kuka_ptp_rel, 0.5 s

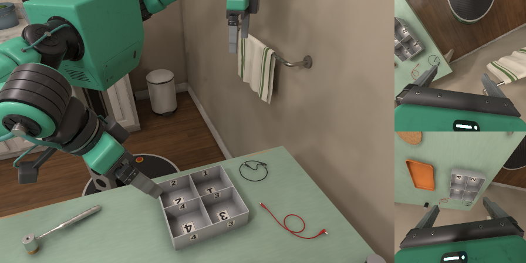R joints 46 86 -28 103 106 -84 -44, 521 -497 238, 30 36 -88, -87 49 -9, 110. L joints 112 12 -90 82 -69 97 -109, 579 -28 319, 0 0 -100, 0 100 0, 110. Torso joints 616. Camera 759 -756 587, -32 72 -62, 93 37 -5

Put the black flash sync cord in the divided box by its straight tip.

R: PTP_REL {A1 17.76, A2 -12.04, A3 -20.65, A4 -2.08, A5 -2.41, A6 -2.78, A7 -19.93}
L: PTP_REL {A1 -0.20, A2 0.08, A3 -0.13, A4 0.40, A5 -0.17, A6 -0.30, A7 0.22}
SET_torso({t1 3.6})
